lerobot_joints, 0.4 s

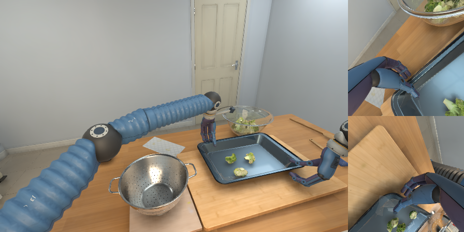R joints 101 23 -85 42 -63 100 -20, 994 -185 63, 28 74 -61, -73 -25 -63, 42, tips 15 13 144, 23 70 142, 6 70 142, -10 70 137. L joints 111 15 -109 42 99 -85 71, 1005 165 60, -30 -30 -91, -64 -64 42, 49, tips 15 -9 144, 23 -73 143, 6 -73 142, -11 -74 137. Torso joints 257. Camera 335 -81 559, 73 52 -43, 55 -83 -7
{"right_j1.pos": 101.0, "right_j2.pos": 23.5, "right_j3.pos": -85.4, "right_j4.pos": 41.8, "right_j5.pos": -62.8, "right_j6.pos": 99.6, "right_j7.pos": -20.3, "right_grip.pos": 36, "right_thumb_x.pos": 14.6, "right_thumb_y.pos": 13.0, "right_thumb_z.pos": 144.3, "right_index_x.pos": 22.9, "right_index_y.pos": 69.7, "right_index_z.pos": 142.0, "right_middle_x.pos": 5.9, "right_middle_y.pos": 69.6, "right_middle_z.pos": 141.9, "right_ring_x.pos": -10.4, "right_ring_y.pos": 70.5, "right_ring_z.pos": 137.4, "left_j1.pos": 111.0, "left_j2.pos": 14.9, "left_j3.pos": -109.4, "left_j4.pos": 42.4, "left_j5.pos": 99.0, "left_j6.pos": -85.2, "left_j7.pos": 70.8, "left_grip.pos": 42, "left_thumb_x.pos": 14.8, "left_thumb_y.pos": -9.1, "left_thumb_z.pos": 144.0, "left_index_x.pos": 22.6, "left_index_y.pos": -73.2, "left_index_z.pos": 142.6, "left_middle_x.pos": 6.3, "left_middle_y.pos": -73.3, "left_middle_z.pos": 142.2, "left_ring_x.pos": -10.6, "left_ring_y.pos": -74.4, "left_ring_z.pos": 137.4, "t1.pos": 257.0}

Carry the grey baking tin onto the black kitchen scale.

{"right_j1.pos": 101.0, "right_j2.pos": 23.5, "right_j3.pos": -85.4, "right_j4.pos": 41.8, "right_j5.pos": -62.8, "right_j6.pos": 99.6, "right_j7.pos": -20.3, "right_grip.pos": 23, "right_thumb_x.pos": 14.6, "right_thumb_y.pos": 21.3, "right_thumb_z.pos": 144.4, "right_index_x.pos": 22.9, "right_index_y.pos": 61.3, "right_index_z.pos": 142.0, "right_middle_x.pos": 5.9, "right_middle_y.pos": 61.2, "right_middle_z.pos": 141.9, "right_ring_x.pos": -10.4, "right_ring_y.pos": 61.6, "right_ring_z.pos": 137.4, "left_j1.pos": 111.1, "left_j2.pos": 14.9, "left_j3.pos": -109.3, "left_j4.pos": 42.4, "left_j5.pos": 99.0, "left_j6.pos": -85.2, "left_j7.pos": 70.8, "left_grip.pos": 28, "left_thumb_x.pos": 14.9, "left_thumb_y.pos": -17.7, "left_thumb_z.pos": 144.2, "left_index_x.pos": 22.6, "left_index_y.pos": -63.1, "left_index_z.pos": 142.6, "left_middle_x.pos": 6.3, "left_middle_y.pos": -64.4, "left_middle_z.pos": 142.3, "left_ring_x.pos": -10.6, "left_ring_y.pos": -65.5, "left_ring_z.pos": 137.4, "t1.pos": 257.0}
